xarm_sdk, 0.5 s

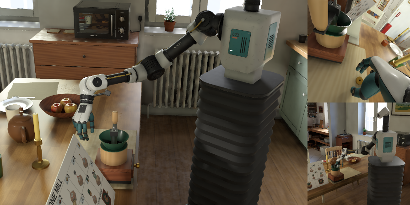R 481 -486 111, -10 12 -99, 95 30 -5, 48, tips 15 15 124, 24 78 126, 6 79 125, -10 41 66, -21 40 59. Base. Camera 1437 528 902, -75 -52 -41, -59 81 4
arm.set_servo_cartesian([481.3, -485.9, 111.4, -176.8, -8.2, 107.2])
arm.set_gripper_position(429)
arm.move_thumb(14.6, 15.0, 124.2)
arm.move_index(24.1, 78.3, 125.7)
arm.move_middle(6.3, 78.6, 125.4)
arm.move_ring(-10.1, 40.6, 66.3)
arm.move_little(-21.1, 39.6, 59.0)
base.move(0.0, 0.0, 0.0)

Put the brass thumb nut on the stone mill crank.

arm.set_servo_cartesian([481.8, -486.0, 111.2, -176.8, -8.2, 107.2])
arm.set_gripper_position(432)
arm.move_thumb(14.6, 14.7, 124.2)
arm.move_index(24.2, 78.4, 125.7)
arm.move_middle(6.3, 79.0, 125.4)
arm.move_ring(-10.2, 40.6, 66.5)
arm.move_little(-21.5, 39.6, 58.3)
base.move(-39.6, -39.4, 3.2)
